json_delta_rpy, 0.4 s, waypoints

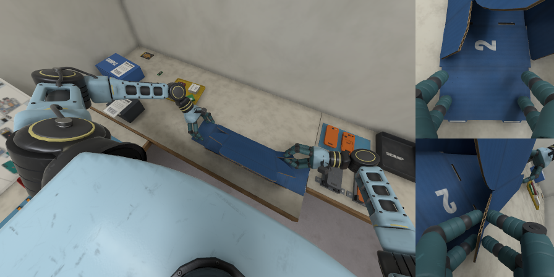R 449 -171 40, -15 87 -47, 44 49 75, 1, tips 19 -9 128, 19 8 129, -19 3 127, -19 -14 130. L 399 206 26, 0 -57 -82, -100 1 0, 90, tips 19 53 131, 19 -53 131, -19 -53 131, -19 54 131. Base. Head 29 63. Camera 105 27 600, 40 22 -89, 48 -88 0

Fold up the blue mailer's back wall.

{"right": {"position": {"x": 13.2, "y": 1.4, "z": 5.0}, "rotation": {"roll": -0.4, "pitch": 20.4, "yaw": -5.2}, "grip": 0.00, "thumb": {"thumb_x": 0.0, "thumb_y": 0.2, "thumb_z": -0.1}, "index": {"index_x": 0.0, "index_y": -6.9, "index_z": -2.3}, "middle": {"middle_x": 0.0, "middle_y": -0.4, "middle_z": -0.2}, "ring": {"ring_x": 0.0, "ring_y": 10.9, "ring_z": -4.6}}, "left": {"position": {"x": -1.1, "y": -0.5, "z": -11.0}, "rotation": {"roll": -0.6, "pitch": 0.3, "yaw": 0.3}, "grip": 0.81, "thumb": {"thumb_x": 0.0, "thumb_y": 0.1, "thumb_z": -0.3}, "index": {"index_x": 0.0, "index_y": -0.4, "index_z": -0.1}, "middle": {"middle_x": 0.0, "middle_y": -6.5, "middle_z": -0.6}, "ring": {"ring_x": 0.0, "ring_y": 0.7, "ring_z": 0.6}}, "base": {"forward": -0.1, "left": 0.1, "turn_left": 0.0}}
